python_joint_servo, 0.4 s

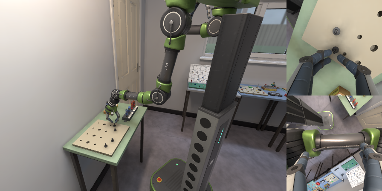R joints 3 81 130 2 110 -1, 249 -232 1642, 0 0 -100, 100 0 0, 126, tips 0 -75 146, 12 74 147, -12 74 147. L joints 21 1 81 -26 -59 -129, 458 400 889, -5 -10 -99, 44 89 -11, 14, tips 0 16 145, 12 -15 147, -12 -15 146. Torso joints 833. Base. Camera -365 775 1537, 70 -57 -43, -63 -78 2
right.servo_j([0.046, 1.407, 2.263, 0.032, 1.915, -0.025])
right.gripper.move(0.126)
right.move_thumb(0.000, -0.075, 0.146)
right.move_index(0.012, 0.074, 0.147)
right.move_middle(-0.012, 0.074, 0.147)
left.servo_j([0.369, 0.025, 1.417, -0.456, -1.033, -2.243])
left.gripper.move(0.014)
left.move_thumb(0.000, 0.016, 0.145)
left.move_index(0.012, -0.015, 0.147)
left.move_middle(-0.012, -0.015, 0.146)
torso.move(0.833)
base.move(0.000, 0.000, 0.000)

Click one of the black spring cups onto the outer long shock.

left.servo_j([0.374, 0.045, 1.325, -0.465, -0.965, -2.212])
left.gripper.move(0.013)
left.move_thumb(0.000, 0.015, 0.145)
left.move_index(0.012, -0.013, 0.147)
left.move_middle(-0.012, -0.014, 0.146)
